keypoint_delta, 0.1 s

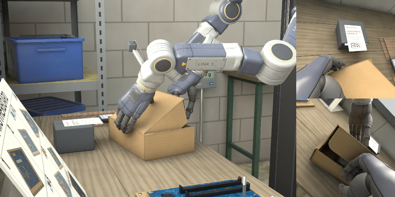R 106 283 1167, 0 100 0, -88 0 -47, 14, tips 15 32 124, 21 61 125, 4 60 125, -13 63 122, -27 64 110. L -39 255 1103, 14 59 80, 80 -54 26, 96, tips 15 9 123, 21 -106 124, 4 -106 125, -12 -107 122, -28 -104 102. Base. Camera 1186, 0 19 98, 100 1 0

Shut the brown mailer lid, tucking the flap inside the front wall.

R494502496504499502496499498t500500500i500500500m500503500r500500500l500500500 L503501502497508499493501497t499498501i500500500m500500500r500500500l500500500 B500500500
